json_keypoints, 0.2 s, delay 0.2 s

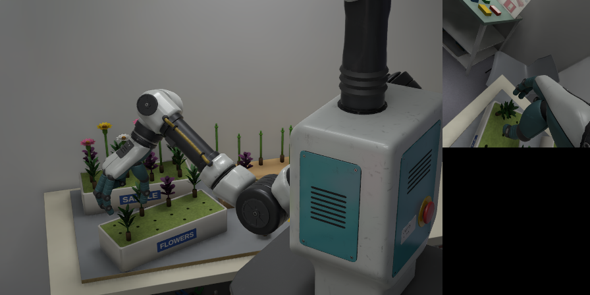R 568 -89 167, 0 0 -100, 47 88 0, 61, tips 15 9 124, 23 85 125, 6 85 125, -10 41 65, -21 39 59. Base. Camera -402 876 989, 53 -72 -46, -81 -58 -2
{"arm": {"points": [568.5, -88.6, 287.2, 548.8, -124.6, 167.3, 587.2, -52.9, 167.1], "thumb": [14.7, 8.9, 124.1], "index": [23.3, 85.3, 125.3], "middle": [6.3, 85.4, 125.2], "ring": [-9.7, 40.5, 65.4], "little": [-21.1, 38.7, 58.9]}, "base": [0.0, 0.0, 0.000]}

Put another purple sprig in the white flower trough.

{"arm": {"points": [570.8, -149.8, 305.3, 546.5, -183.1, 185.4, 594.3, -116.2, 185.3], "thumb": [14.8, 8.4, 124.1], "index": [23.3, 85.6, 125.3], "middle": [6.3, 85.5, 125.2], "ring": [-9.8, 40.4, 65.1], "little": [-21.2, 38.6, 59.6]}, "base": [0.0, 0.2, 0.000]}
